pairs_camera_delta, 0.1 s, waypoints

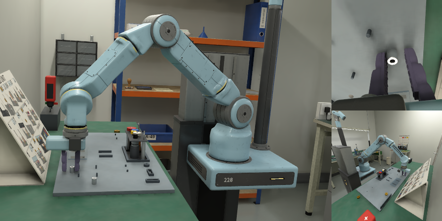R -260 160 1025, -7 98 18, -97 -2 -23, 22. Base. Camera 383, 6 -98 -18

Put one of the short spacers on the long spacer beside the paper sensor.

position x=-1 y=+0 z=+0 rotation rx=+0.2 ry=-0.2 rz=-0.2 grip=-16 | base forward=+0 left=+0 turn_left=+0.0
